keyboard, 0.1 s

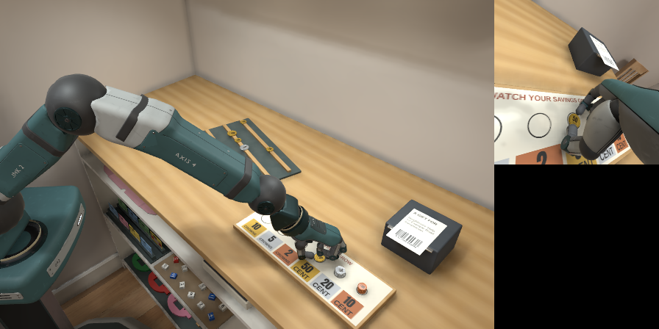R 122 681 547, 0 100 0, 100 0 -4, 12, tips 18 28 107, 18 65 108, 6 45 63. Camera 694, -3 60 80, 100 6 0

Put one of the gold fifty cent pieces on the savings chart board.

> r3 z2
